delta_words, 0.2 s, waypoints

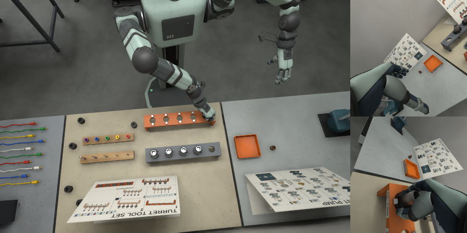R 163 986 363, -1 100 1, 78 1 -62, 39, tips 12 15 104, 20 66 106, 5 65 105, -8 36 46. L 415 732 461, 0 100 0, -23 0 97, 81, tips 13 10 103, 18 -89 104, 3 -89 105, -11 -90 102. Base. Camera 1087, 0 94 34, 100 0 0

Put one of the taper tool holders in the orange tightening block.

R left 1 up 2 tipaway 0 close 15t501520495i499490498m500490497r500500500 L left 1 tipaway 0 B500501500
